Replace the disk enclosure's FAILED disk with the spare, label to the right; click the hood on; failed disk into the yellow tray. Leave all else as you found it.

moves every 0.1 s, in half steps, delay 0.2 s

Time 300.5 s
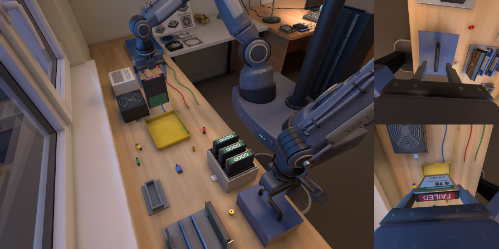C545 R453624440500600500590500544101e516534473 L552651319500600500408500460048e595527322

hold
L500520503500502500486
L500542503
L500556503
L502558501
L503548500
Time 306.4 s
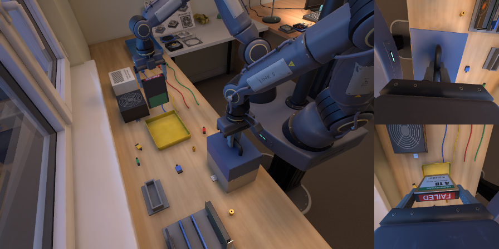C545 R452624440500600500590500544101e516534473 L529644365500600500408500460014e571529331

hold
hold
hold
R506520492511500506500 L504496501500500500540
R511546483521500512500e478508479 L504498501500500500540
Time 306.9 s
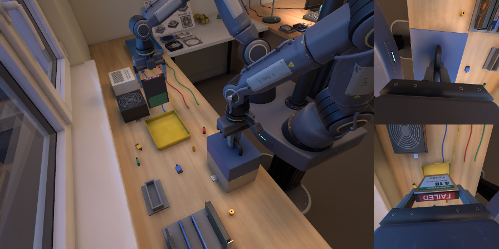C545 R453624440500600500590500544101e517534473 L529644365500600500408500460014e571529331

R517566473531500516500 L504500501500500500540
R519574471536502517500 L504500501500500500540
R518582468537500518500 L503498500500500500540
R517580470537500518500 L503498497500500500528
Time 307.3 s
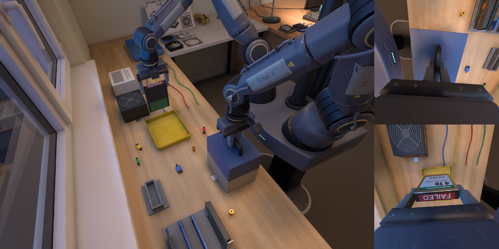C545 R455638436489597522590500543101e510536465 L529644365500600500408500460032e570529331

R516572474533500514500
R515564479522500511500 L503494500
R513552485 L502470501
R513540485497502497500 L504442501
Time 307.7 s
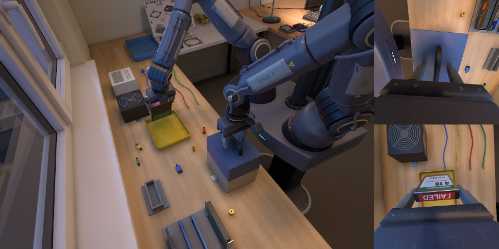C545 R457653431480589542590500543101e500543447 L529644365500600500408500460054e571529331

R518536468484500492500 L508426496
R524538455473500488500 L513426487
R525550451466500485500 L529440465
R524558455464500483500 L548454446
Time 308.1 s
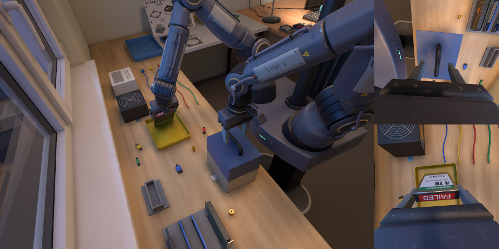C545 R461662424483592536590500543101e496547445 L530630364500600500408500460060e584525330

R522562461464500483500 L561470433
R520558467464500483500 L561480433
R517558473469500484500 L549488444
R514558477475500490500 L535492461
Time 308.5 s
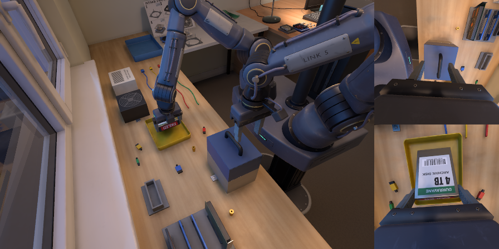C545 R465673416493599515590500543101e491554450 L540623352500600500408500460060e606523331

R510550485485500493500 L518496481
R506536492491500495500 L508498494
R505518497
R503506500
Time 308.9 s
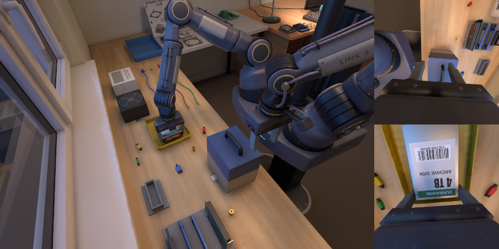C545 R467685411500600501590500543100e486563452 L546622345500600500408500461060e613523333

hold
hold
R503500500497500500510
hold
R503498500
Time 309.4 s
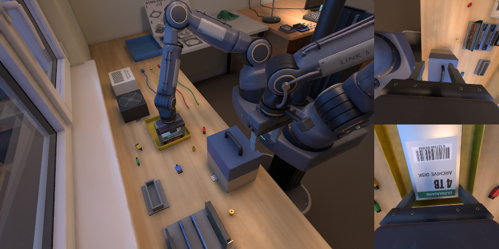C545 R467686411499600501590500543101e486563452 L546622345500600500408500460060e612523333

hold
hold
R500496500
R500484500
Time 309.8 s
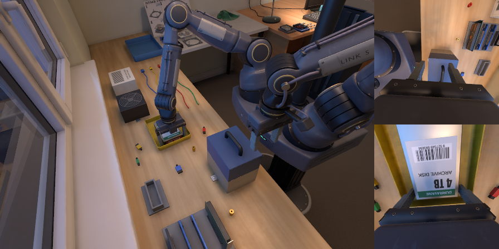C545 R467686411499600500590500543110e486563452 L546622345500600500408500460060e612523333

R502466501
R504446501e518472525
R504426501e524462530
R505414504e534450531
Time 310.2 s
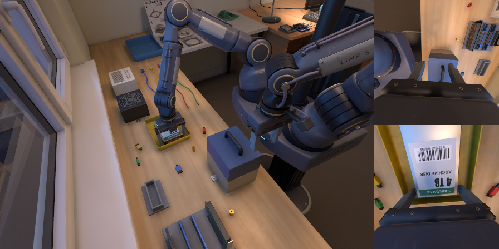C545 R467679411499600500590501543110e488559455 L546622345500600500408500460060e612523333

R510410503
R520412507
R525418510
R524438512
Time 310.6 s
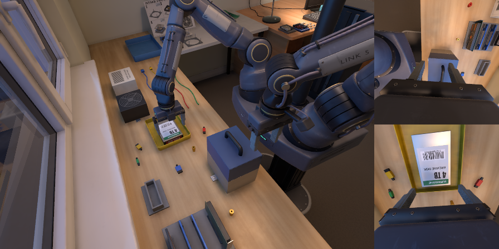C545 R468663412499600500590501543110e497548462 L546622345500600500408500460060e612523332

R519458508
R510478503
hold
hold
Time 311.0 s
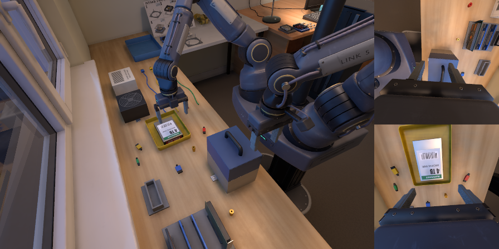C545 R473651414499600500590501543110e503541465 L546622345500600500408500460060e612523332

hold
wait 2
R500500503
hold
R500500503
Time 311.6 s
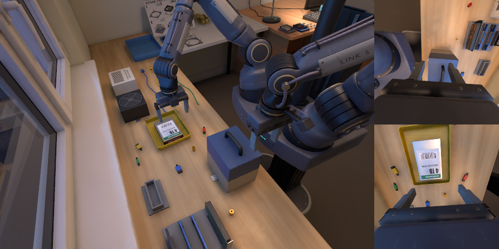C545 R473651414500600500590500543110e503541465 L546622345500600500408500460060e612523332

hold
hold
hold
hold
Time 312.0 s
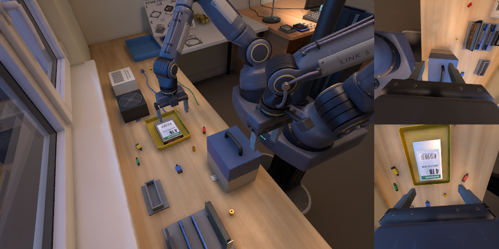C545 R473651414500600500590500543110e503542465 L546622345500600500408500460060e612523332

hold
hold
hold
hold
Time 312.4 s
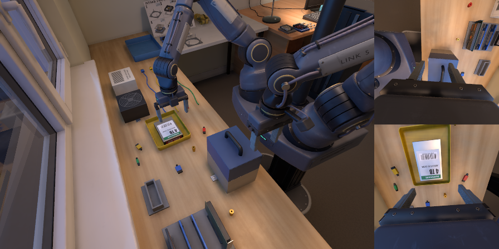C545 R473651414500600500590500543110e503542465 L546622345500600500408500460060e612523332

done
